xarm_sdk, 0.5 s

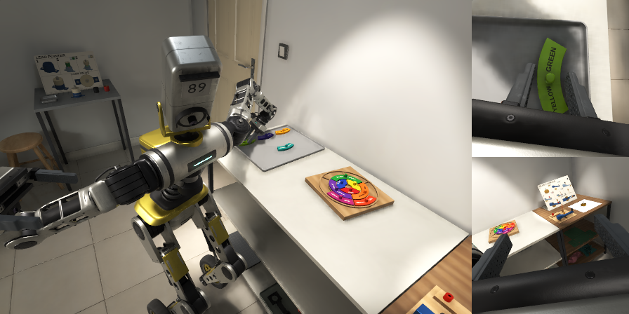R 162 -398 451, 73 68 -7, 68 -73 3, 110. L -178 591 33, -28 -52 -81, -88 47 0, 41. Base. Camera 639 -448 786, -55 63 -55, 74 67 3
right.set_servo_cartesian([161.9, -398.4, 451.3, 157.8, -85.7, 65.2])
right.set_gripper_position(850)
left.set_servo_cartesian([-178.0, 590.8, 33.1, -179.9, -36.1, -118.2])
left.set_gripper_position(313)
base.move(0.0, 0.0, 0.0)

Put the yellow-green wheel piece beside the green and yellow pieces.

right.set_servo_cartesian([161.9, -398.5, 451.3, 157.7, -85.7, 65.2])
left.set_servo_cartesian([-178.0, 590.9, 33.1, -179.9, -36.1, -118.2])
left.set_gripper_position(212)
base.move(-0.1, -0.1, 0.0)
